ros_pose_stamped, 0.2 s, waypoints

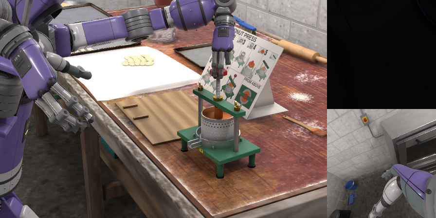R 302 -459 1324, 72 32 -61, 12 -93 -34, 96, tips 15 -12 123, 21 106 124, 4 106 125, -13 107 122. L 585 268 1107, 0 -1 -100, 11 99 -1, 45, tips 17 -16 124, 24 -76 125, 6 -77 125, -10 -43 55. Base. Camera 470 -1335 1678, -3 92 -40, 100 3 -3
right_pose: {position: {x: 0.3024, y: -0.4592, z: 1.3238}, orientation: {x: -0.898, y: 0.013, z: -0.400, w: 0.182}}
right_gripper: {position: 0.0960}
right_thumb: {thumb_x: 0.0149, thumb_y: -0.0120, thumb_z: 0.1231}
right_index: {index_x: 0.0211, index_y: 0.1056, index_z: 0.1242}
right_middle: {middle_x: 0.0039, middle_y: 0.1063, middle_z: 0.1253}
right_ring: {ring_x: -0.0125, ring_y: 0.1067, ring_z: 0.1216}
left_pose: {position: {x: 0.5847, y: 0.2684, z: 1.1067}, orientation: {x: 0.054, y: 0.999, z: -0.004, w: 0.001}}
left_gripper: {position: 0.0452}
left_thumb: {thumb_x: 0.0166, thumb_y: -0.0163, thumb_z: 0.1243}
left_index: {index_x: 0.0240, index_y: -0.0765, index_z: 0.1252}
left_middle: {middle_x: 0.0062, middle_y: -0.0765, middle_z: 0.1255}
left_ring: {ring_x: -0.0099, ring_y: -0.0428, ring_z: 0.0555}
base: {forward: 0.0000, left: 0.0000, turn_left: 0.000}

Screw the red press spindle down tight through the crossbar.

right_pose: {position: {x: 0.3021, y: -0.4582, z: 1.3239}, orientation: {x: -0.898, y: 0.013, z: -0.399, w: 0.182}}
left_pose: {position: {x: 0.5848, y: 0.2696, z: 1.1067}, orientation: {x: -0.218, y: 0.976, z: 0.000, w: 0.000}}
left_gripper: {position: 0.0580}
left_thumb: {thumb_x: 0.0159, thumb_y: -0.0100, thumb_z: 0.1243}
left_index: {index_x: 0.0241, index_y: -0.0828, index_z: 0.1253}
left_middle: {middle_x: 0.0061, middle_y: -0.0830, middle_z: 0.1256}
left_ring: {ring_x: -0.0098, ring_y: -0.0408, ring_z: 0.0615}
